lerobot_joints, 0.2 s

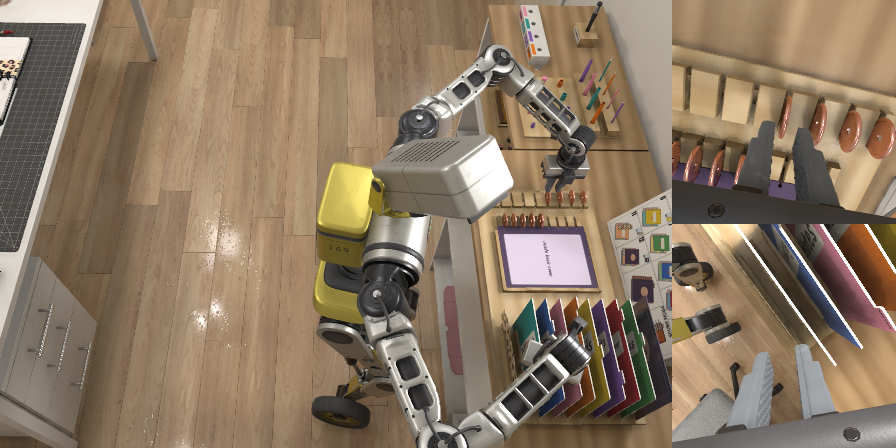R joints 108 64 -100 116 -74 82 -28, 395 -225 1047, 4 21 -98, 98 -19 0, 20. L joints 93 63 -113 91 -89 70 130, 451 371 884, -1 0 -100, 98 21 -1, 17. Torso joints 435. Base. Camera 46 -707 2310, -10 50 -86, 98 22 1
{"right_j1.pos": 108.5, "right_j2.pos": 63.8, "right_j3.pos": -99.5, "right_j4.pos": 115.8, "right_j5.pos": -74.1, "right_j6.pos": 82.0, "right_j7.pos": -27.6, "right_grip.pos": 18, "left_j1.pos": 93.5, "left_j2.pos": 62.8, "left_j3.pos": -112.9, "left_j4.pos": 90.9, "left_j5.pos": -88.5, "left_j6.pos": 70.5, "left_j7.pos": 129.8, "left_grip.pos": 16, "t1.pos": 434.8, "forward.pos": 0.0, "left.pos": 0.0, "turn_left.pos": 0.0}

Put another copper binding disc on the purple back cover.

{"right_j1.pos": 108.4, "right_j2.pos": 63.8, "right_j3.pos": -99.6, "right_j4.pos": 115.8, "right_j5.pos": -74.1, "right_j6.pos": 82.0, "right_j7.pos": -27.6, "right_grip.pos": 18, "left_j1.pos": 92.3, "left_j2.pos": 61.2, "left_j3.pos": -115.9, "left_j4.pos": 89.3, "left_j5.pos": -88.4, "left_j6.pos": 66.5, "left_j7.pos": 129.7, "left_grip.pos": 16, "t1.pos": 435.1, "forward.pos": 0.1, "left.pos": -0.1, "turn_left.pos": 0.0}
